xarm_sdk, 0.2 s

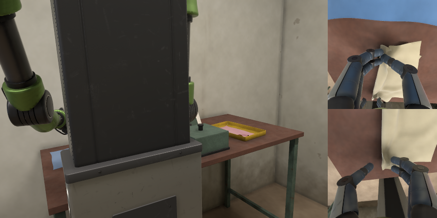R 363 47 34, 0 -1 -100, 0 -100 1, 39, tips 0 -29 146, 12 27 147, -12 27 147. L 556 25 23, 0 1 -100, 0 -100 -1, 0, tips 0 5 142, 12 -6 144, -12 -5 144. Base. Camera -542 132 474, 88 -42 -20, -44 -90 -4
right.set_servo_cartesian([363.3, 46.7, 34.0, 179.3, 0.0, 0.2])
right.set_gripper_position(260)
right.move_thumb(0.0, -28.7, 145.6)
right.move_index(11.5, 26.8, 146.6)
right.move_middle(-11.5, 27.2, 146.6)
left.set_servo_cartesian([555.6, 25.3, 22.7, -179.3, -0.2, 0.2])
left.set_gripper_position(0)
left.move_thumb(0.0, 4.6, 141.7)
left.move_index(11.5, -6.0, 144.3)
left.move_middle(-11.5, -5.0, 143.9)
base.move(0.0, 0.0, 0.0)

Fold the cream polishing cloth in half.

right.set_servo_cartesian([363.4, 39.7, 47.0, 179.3, 0.0, 0.1])
right.set_gripper_position(339)
right.move_thumb(0.0, -34.7, 145.5)
right.move_index(11.5, 33.9, 146.5)
right.move_middle(-11.5, 34.1, 146.5)
left.set_servo_cartesian([555.5, 25.3, 22.7, -179.2, -0.2, 0.2])
left.set_gripper_position(2)
left.move_thumb(0.0, -12.6, 131.5)
left.move_index(11.5, 8.6, 136.9)
left.move_middle(-11.5, 8.9, 136.7)
base.move(0.0, 0.1, 0.0)
